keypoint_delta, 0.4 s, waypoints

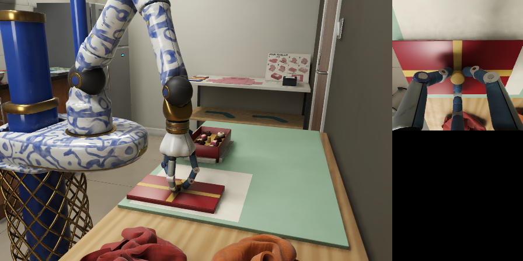R -42 384 774, 0 100 0, 69 0 -73, 24, tips 0 -20 146, 17 10 147, -17 10 147. Base. Camera 424, 1 29 96, 100 -2 0

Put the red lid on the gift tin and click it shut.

R501474502510501488489501511t500509496i488493493m511494494 B500500500
